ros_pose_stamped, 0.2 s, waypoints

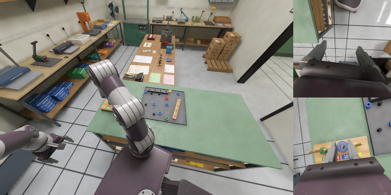R 415 -462 175, 14 -56 -82, -97 -24 0, 34. L 435 13 212, 0 0 -100, -11 99 0, 94. Base. Head -65 50. Camera -25 -71 803, 27 -58 -77, -90 -43 0
right_pose: {position: {x: 0.4154, y: -0.4618, z: 0.1746}, orientation: {x: 0.750, y: -0.589, z: 0.236, w: 0.185}}
right_gripper: {position: 0.0339}
left_pose: {position: {x: 0.4347, y: 0.0126, z: 0.2123}, orientation: {x: 0.057, y: -0.998, z: 0.001, w: 0.001}}
left_gripper: {position: 0.0940}
base: {forward: 0.0000, left: 0.0000, turn_left: 0.000}
head: {pan: -1.131, tilt: 0.873}

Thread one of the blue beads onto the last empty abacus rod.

right_pose: {position: {x: 0.4160, y: -0.4618, z: 0.1474}, orientation: {x: 0.750, y: -0.589, z: 0.237, w: 0.185}}
right_gripper: {position: 0.0238}
